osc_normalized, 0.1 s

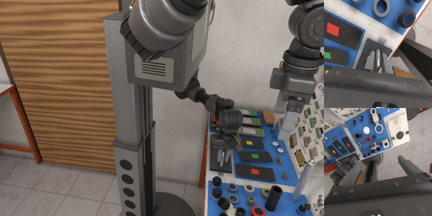R 380 -240 481, 0 0 -100, 0 -100 0, 110. L 272 49 63, 0 0 -100, -93 -37 0, 20. Base. Camera 267 -738 775, -28 80 -53, 94 34 1

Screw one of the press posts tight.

[0.000, 0.000, 0.000, 0.000, 0.000, 0.000, -1.00, 0.000, 0.000, 0.000, 0.000, 0.004, 0.316, 0.64, 0.000, 0.000, 0.000]
